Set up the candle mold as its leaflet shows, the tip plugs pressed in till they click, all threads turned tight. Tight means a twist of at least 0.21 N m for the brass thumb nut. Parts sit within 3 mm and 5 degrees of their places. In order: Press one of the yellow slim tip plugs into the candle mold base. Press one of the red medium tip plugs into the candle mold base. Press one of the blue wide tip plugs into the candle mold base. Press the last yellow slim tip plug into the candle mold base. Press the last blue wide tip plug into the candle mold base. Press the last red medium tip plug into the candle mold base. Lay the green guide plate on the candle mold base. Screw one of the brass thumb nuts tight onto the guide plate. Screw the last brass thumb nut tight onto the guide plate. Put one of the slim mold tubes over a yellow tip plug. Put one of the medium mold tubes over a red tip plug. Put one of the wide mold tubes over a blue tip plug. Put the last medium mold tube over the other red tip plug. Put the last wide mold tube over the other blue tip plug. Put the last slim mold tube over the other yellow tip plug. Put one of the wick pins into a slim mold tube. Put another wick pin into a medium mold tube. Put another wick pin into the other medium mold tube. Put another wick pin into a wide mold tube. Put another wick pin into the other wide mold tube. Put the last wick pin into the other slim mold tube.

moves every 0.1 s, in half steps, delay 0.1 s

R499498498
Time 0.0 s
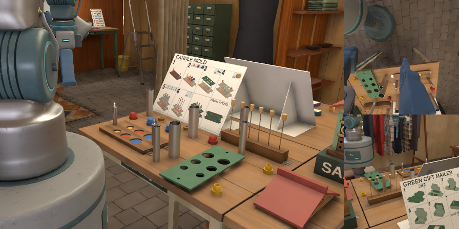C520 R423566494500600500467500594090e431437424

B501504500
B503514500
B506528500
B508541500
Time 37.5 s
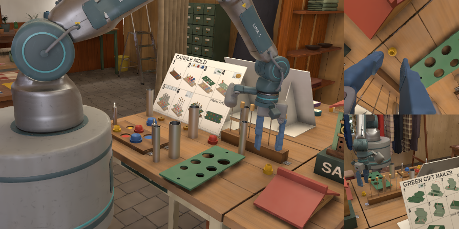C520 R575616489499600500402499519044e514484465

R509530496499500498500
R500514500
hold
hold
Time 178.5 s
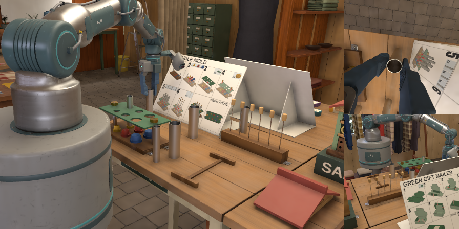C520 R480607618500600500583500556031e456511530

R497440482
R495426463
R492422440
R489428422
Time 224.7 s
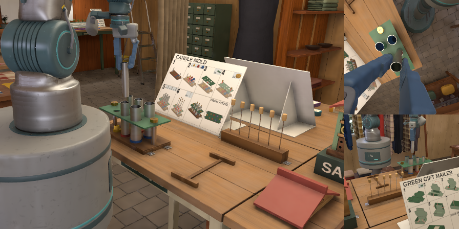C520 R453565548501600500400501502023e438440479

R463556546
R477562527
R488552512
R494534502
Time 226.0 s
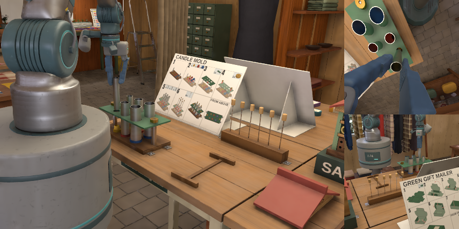C520 R445582557500600505400500502023e437447491

R499502498
R499504498
R498506496
R498504496
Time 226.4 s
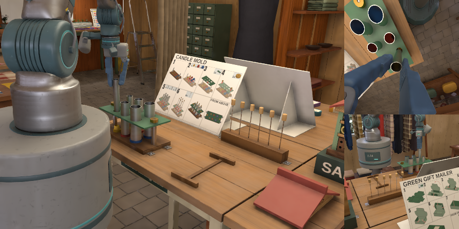C520 R445583557500600505400500502023e437447491

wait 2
R498500496
R498496496
R497494493
R497494488
R498496490
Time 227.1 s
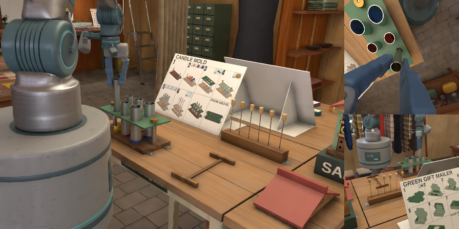C520 R445583556500600505400500502023e437446490

R500498494
R498502496
R499506498
hold
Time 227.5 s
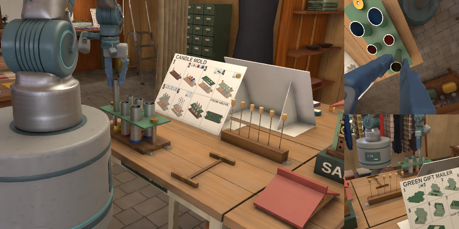C520 R445583556500600505400500502023e437447491

hold
hold
R498510496
R498524496
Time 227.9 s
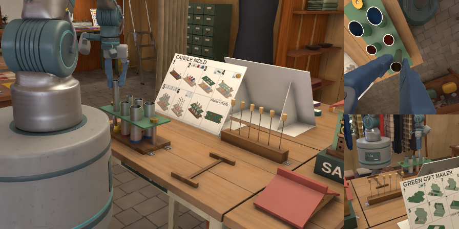C520 R445584556500600505400500502023e437447492

R499538498
R499542498
R498542496
R498538496
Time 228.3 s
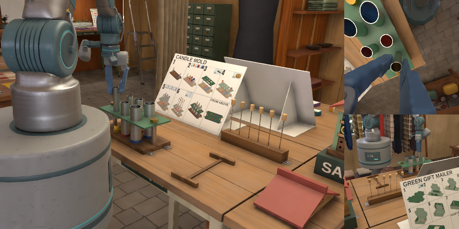C520 R445594556500600505400500502023e438452498

R498530496
R498522496
R498518496
R498518494
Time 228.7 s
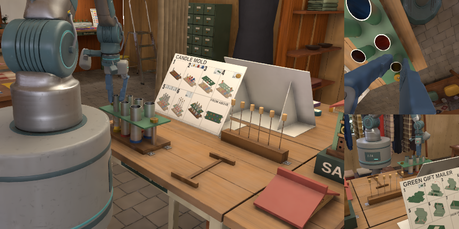C520 R445599556500600505400500502023e439455501

R498518494
R498514494
hold
R497502493
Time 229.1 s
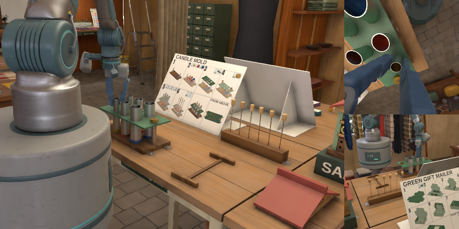C520 R445602556500600505400500502023e439456503

hold
hold
R499498498
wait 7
R499498498500500500510
R499498498500500500507
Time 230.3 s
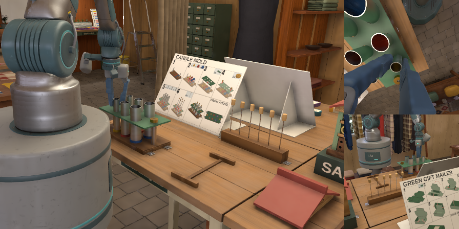C520 R445602556500600505400500502023e439457503

hold
hold
R498494496
R496482495497500499500
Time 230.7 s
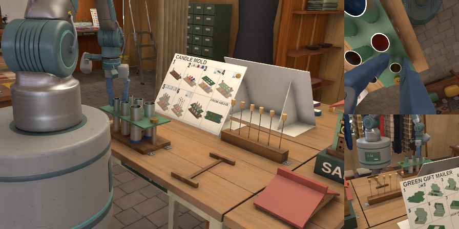C520 R445602556500600504400500502030e439457503

R494466492496500500500
R495448493494500500500
R504434494494500500500
R524432494
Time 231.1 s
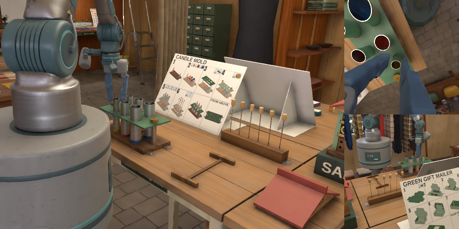C520 R445594555500600501400500502030e438452497

R546440492
R572450490500498500500
R590460486
R602470484500498500500
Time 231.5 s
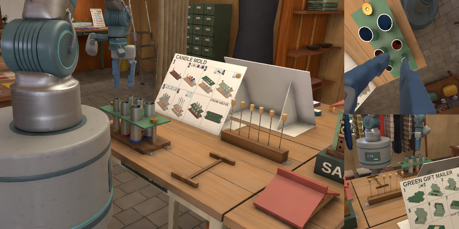C520 R457582554500600501400500501030e444447490

R606478484
R606482484499498498500
R606486484499496498500
R606490484
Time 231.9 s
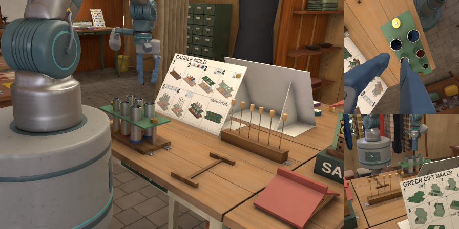C520 R480578551499600500400499499030e454448487

R608492483499498498500
R608494483
R606496484499498498500
R606496484
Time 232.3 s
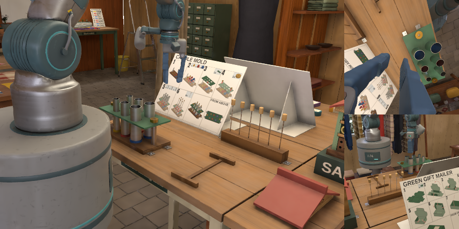C520 R504576548499600500400499498030e466452487

R608498483499498498500
R608500483501498497500
R608502483501498497500
R606504484499498498500
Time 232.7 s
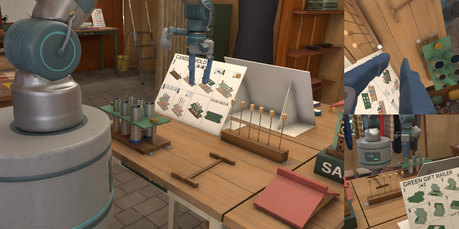C520 R527577545499600500400499496030e478458486

R607508486499498498500
R607514486501498497500
R600518484501498497500
R585526486
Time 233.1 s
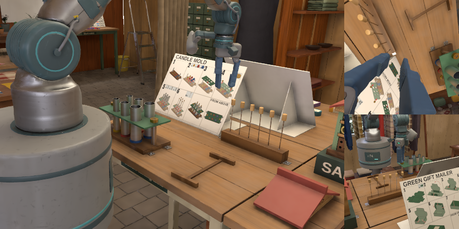C520 R551579543499600500400499494030e491469487

R564532488501498497500
R538532493
R516524496
R504510498
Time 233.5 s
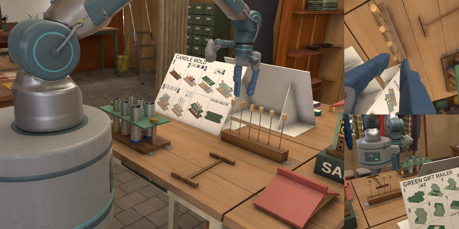C520 R563586541499600500400499493030e497478488

hold
R497498499500500500500
hold
hold
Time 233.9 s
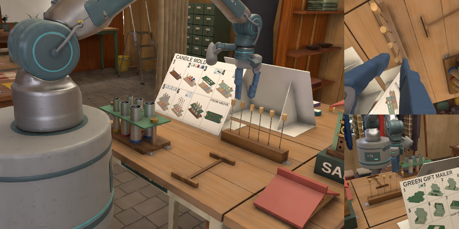C520 R563587541500600500400500493030e497478488

R501506497
R503516497
R504526498
R502528499
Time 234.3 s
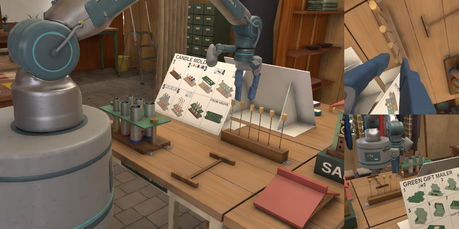C520 R564590541500600500400500493030e499481489

R501526497
R501518497
R501510497
R501504497
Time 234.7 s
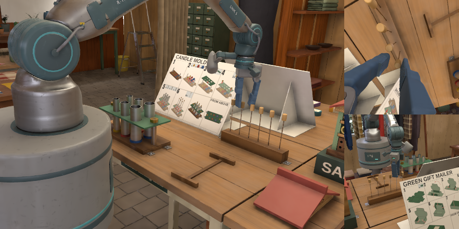C520 R564596542500600500400500493030e500483490

hold
hold
hold
hold
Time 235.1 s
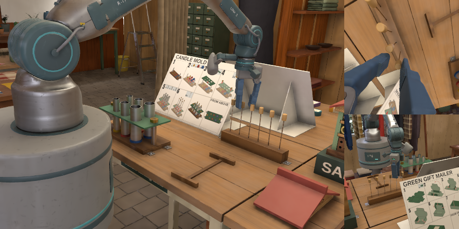C520 R565596542500600500400500493030e500484490

hold
hold
R498498496500500500482
hold
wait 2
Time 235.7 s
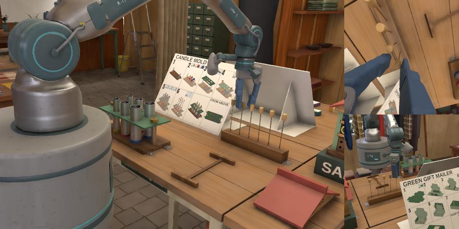C520 R565596542500600500400500493014e500484490

R499488498
R499474498
R499456498
R497440497
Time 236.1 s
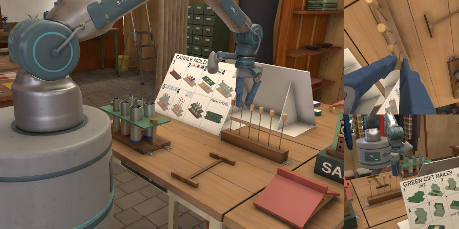C520 R565593542500600500400500493014e499482489

R492438497
R486452497
R469466498
R443472498
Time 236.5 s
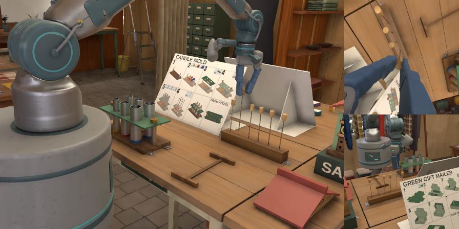C520 R563582541500600500400500493014e495474487

R419472499
R405468501
R398466504
R395464507
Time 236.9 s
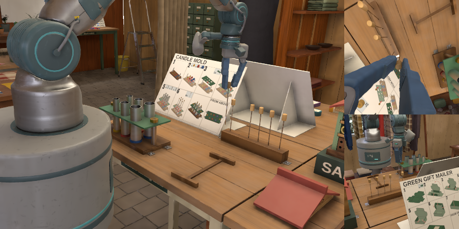C520 R542576542501600500400501493014e483461485

R395464509
R396464511
R396464515
R397464517
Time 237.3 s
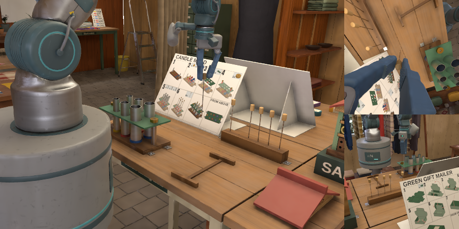C520 R523570545501600500400501493014e470451483

R398466521
R397466523
R399466527
R399466529
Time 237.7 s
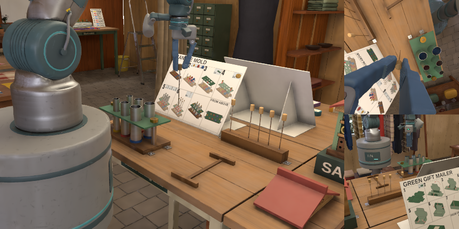C520 R501563550501600500400501493014e457445481

R399468533
R401470537
R401474539
R402478541
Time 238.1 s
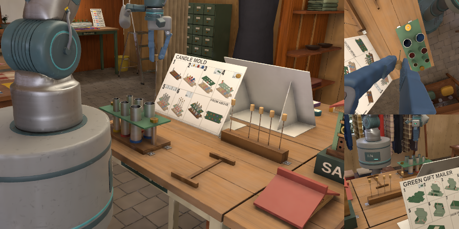C520 R479557557500600500400500493014e448443482

R408484540
R422494537
R442506528
R466514516
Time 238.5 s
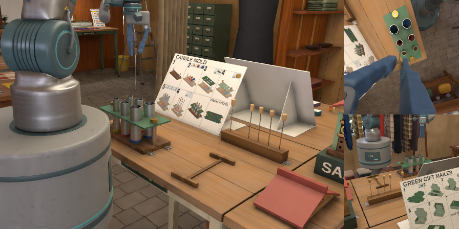C520 R461555566500600500400500493014e441444486

R484512504
R495506498500500500500
hold
hold
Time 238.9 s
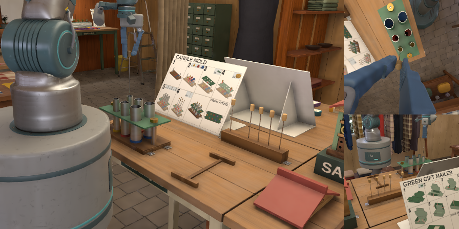C520 R458557567500600500400500493014e441445487

hold
R499510498503500501500
R497526499
R497550499502500499500
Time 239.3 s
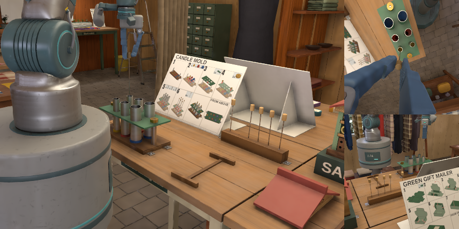C520 R458560567500600501400500493014e441445488

R499568498
R498582496
R498584496
R498576496
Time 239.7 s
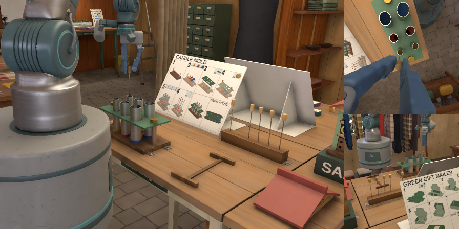C520 R458580568500600500400500493014e443451496

R498562496
R498544496
R498530496
R499520498
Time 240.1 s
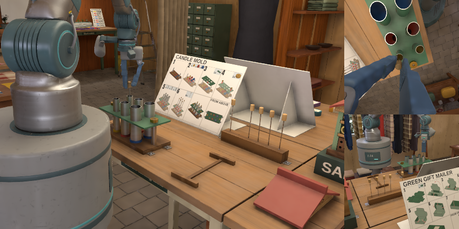C520 R458588568500600501400500493014e444456501

R499514498
R499508498
R498506496
hold
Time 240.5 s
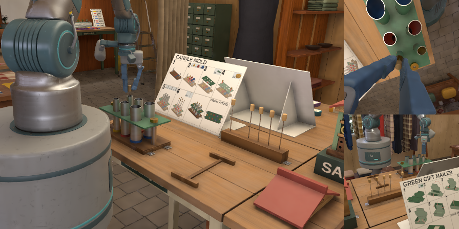C520 R458591568500600501400500493014e444457503

hold
hold
R497500497
R495504498
R495506498
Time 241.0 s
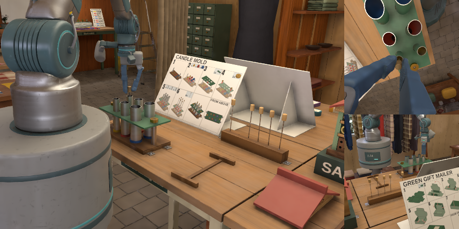C520 R457592568500600501400500493014e444458503

R495506498
R496506495
R498504496
R498502496
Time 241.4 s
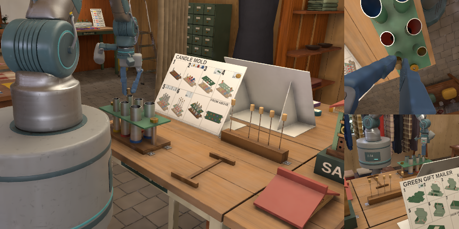C520 R457594567500600501400500493014e444459504

hold
hold
R499498498
hold
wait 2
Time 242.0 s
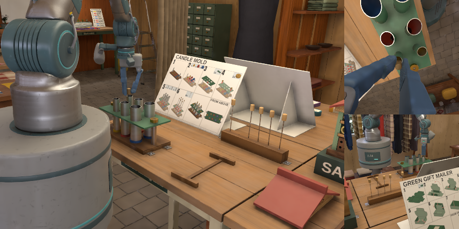C520 R457594568500600501400500493014e444459504

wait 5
R499498498500500500516
hold
hold
hold
R497494497
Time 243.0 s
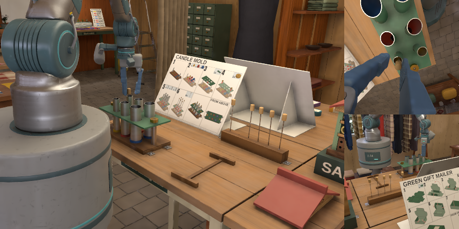C520 R457594568500600501400500493030e444459504

R494494496
R494488496
R495476498498500501500
R498462496
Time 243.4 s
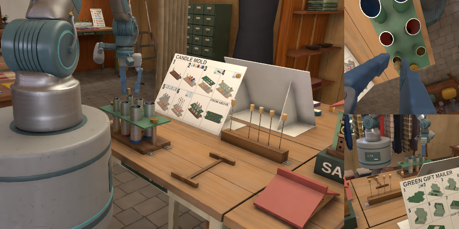C520 R456593567500600501400500493030e444457503

R501450497
R515444494
R535448490
R562458487
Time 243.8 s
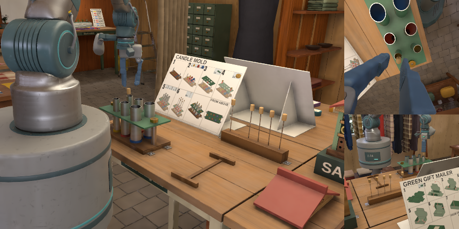C520 R459582567500600500400500493030e444453497

R582466483
R594474480
R597482477
R599488478
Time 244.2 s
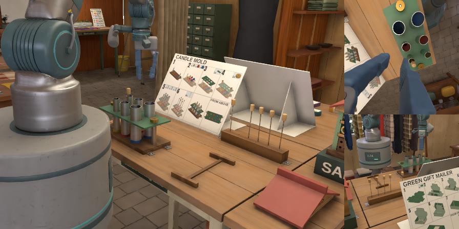C520 R477576564499600500400499493030e453452493

R599490478
R599494478
R599494478
R599496478
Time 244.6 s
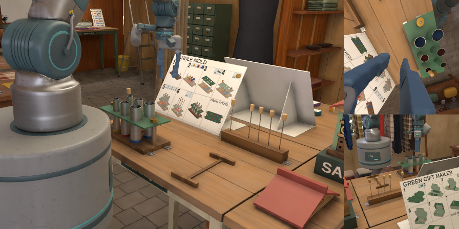C520 R499575560499600500400499493030e463454492

R599498478
R599500478
R599502478
R599506478
